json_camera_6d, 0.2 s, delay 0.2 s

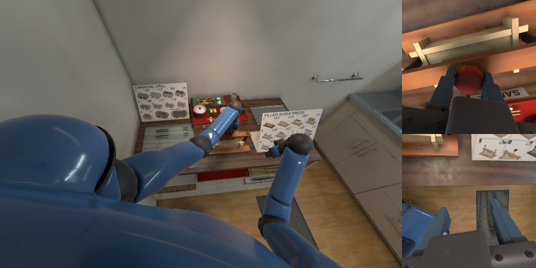R 375 95 687, 12 27 96, 94 -33 -2, 64. L 183 -10 904, 0 59 81, -95 -25 18, 42. Base. Head 24 54. Camera 1716, 0 -59 -81
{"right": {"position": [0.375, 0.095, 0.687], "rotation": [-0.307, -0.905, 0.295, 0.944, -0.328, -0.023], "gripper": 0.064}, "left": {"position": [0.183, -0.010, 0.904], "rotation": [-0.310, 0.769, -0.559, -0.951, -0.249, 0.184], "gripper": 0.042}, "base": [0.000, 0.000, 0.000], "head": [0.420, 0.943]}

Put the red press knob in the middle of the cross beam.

{"right": {"position": [0.375, 0.095, 0.688], "rotation": [-0.307, -0.905, 0.296, 0.944, -0.328, -0.022], "gripper": 0.064}, "left": {"position": [0.183, -0.011, 0.906], "rotation": [-0.402, 0.742, -0.536, -0.915, -0.325, 0.238], "gripper": 0.053}, "base": [0.000, 0.000, 0.000], "head": [0.419, 0.943]}
